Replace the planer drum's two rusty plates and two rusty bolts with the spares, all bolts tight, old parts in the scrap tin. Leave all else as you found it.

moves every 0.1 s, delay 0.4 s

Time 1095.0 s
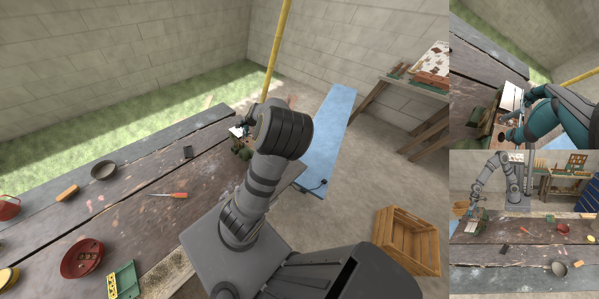C551 R525637392503600497478503597053t512506605i520572605m506572606e526549301 E462552

R501500501500447503500
R501500500499479502500
R501499499500520501500
R501496499500552500500
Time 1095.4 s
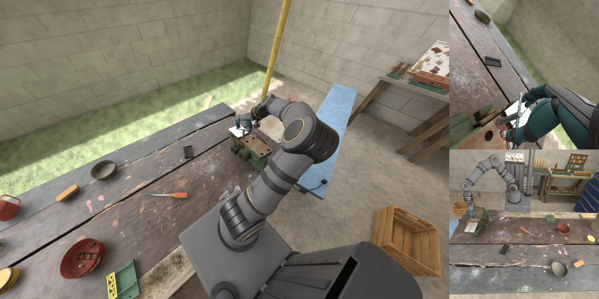C551 R524635394502600500416502555053t512506605i520572605m506572606e545559307 E462552

R501494498500572500500
R502492497500578500500
R502493497500574500500
R503493498501567500500
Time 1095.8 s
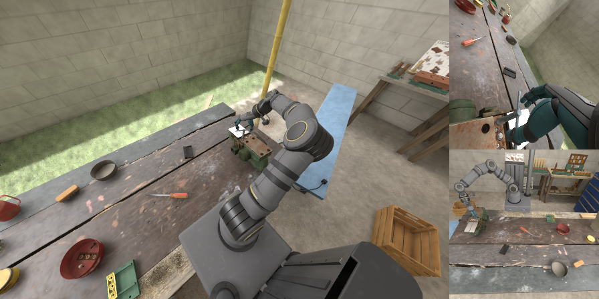C551 R524635394500600500407500536053t512506605i520572605m506572606e550568313 E462552

R502492498501561500500
R500490499502555500500
R499489500502550500500
R498489501502548500500
